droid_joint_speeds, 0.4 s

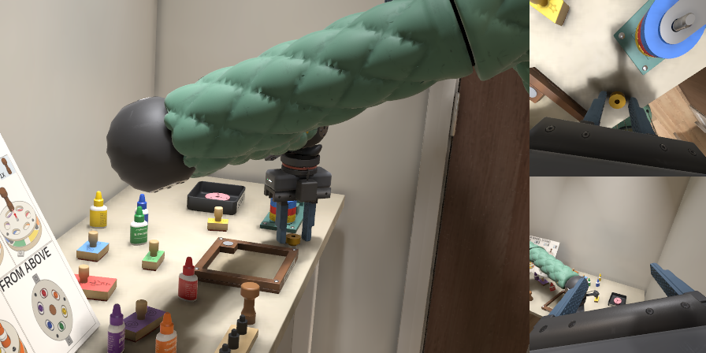R joints 11 23 -2 136 63 -57 142, 657 -156 407, 65 76 -7, 72 -59 36, 110. L joints 57 35 -84 107 -119 85 52, 658 66 19, -1 0 -100, -33 -94 0, 40. Torso joints 842. Base. Camera -376 1158 580, 69 -67 -29, -68 -73 7

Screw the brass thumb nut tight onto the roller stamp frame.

[0.00, 0.00, 0.00, 0.00, 0.00, 0.00, 0.00, 0.00, 0.00, 0.00, 0.00, -0.01, 0.00, 0.00, -0.01, 1.00, 0.000, 0.000, 0.000, 0.000]
